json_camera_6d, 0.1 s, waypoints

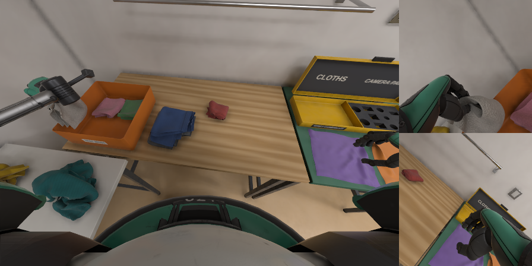R 505 59 409, 0 31 95, 0 -95 31, 35, tips 15 22 124, 21 72 126, 4 72 125, -12 72 122, -28 74 109. L -551 -137 519, -47 28 84, 77 60 23, 5, tips 10 -35 124, 21 -55 126, 4 -56 126, -13 -53 122, -27 -49 109. Base. Head 0 54. Camera 573, 0 -54 -84
{"right": {"position": [0.505, 0.059, 0.409], "rotation": [-1.000, -0.005, -0.001, 0.005, -0.949, 0.314], "gripper": 0.035, "thumb": [0.015, 0.022, 0.124], "index": [0.021, 0.072, 0.126], "middle": [0.004, 0.072, 0.125], "ring": [-0.012, 0.072, 0.122], "little": [-0.028, 0.074, 0.109]}, "left": {"position": [-0.551, -0.137, 0.519], "rotation": [0.436, -0.751, 0.495, 0.767, 0.598, 0.231], "gripper": 0.005, "thumb": [0.010, -0.035, 0.124], "index": [0.021, -0.055, 0.126], "middle": [0.004, -0.056, 0.126], "ring": [-0.013, -0.053, 0.122], "little": [-0.027, -0.049, 0.109]}, "base": [0.000, 0.000, 0.000], "head": [-0.001, 0.948]}

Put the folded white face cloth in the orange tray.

{"right": {"position": [0.506, 0.059, 0.408], "rotation": [-1.000, 0.006, -0.009, -0.008, -0.949, 0.316], "gripper": 0.035, "thumb": [0.015, 0.021, 0.124], "index": [0.021, 0.072, 0.126], "middle": [0.004, 0.072, 0.125], "ring": [-0.012, 0.072, 0.122], "little": [-0.028, 0.074, 0.109]}, "left": {"position": [-0.559, -0.126, 0.535], "rotation": [0.408, -0.760, 0.506, 0.764, 0.588, 0.267], "gripper": 0.000, "thumb": [0.018, -0.062, 0.113], "index": [0.020, -0.039, 0.119], "middle": [0.004, -0.047, 0.122], "ring": [-0.012, -0.048, 0.120], "little": [-0.027, -0.050, 0.109]}, "base": [0.000, 0.000, 0.000], "head": [-0.001, 0.947]}
